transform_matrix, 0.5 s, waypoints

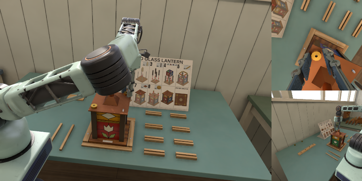R 360 -343 213, 0 -1 -100, -75 -66 0, 33. Base. Camera -375 -401 657, 86 2 -51, 7 -99 8
matrix: 0.659 -0.753 0.001 0.360 -0.753 -0.659 -0.005 -0.343 0.005 0.003 -1.000 0.213; gripper: 0.033
base: 0.000 0.000 0.000

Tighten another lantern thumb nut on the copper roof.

matrix: 0.657 -0.754 0.001 0.361 -0.754 -0.657 -0.006 -0.343 0.005 0.003 -1.000 0.213; gripper: 0.000
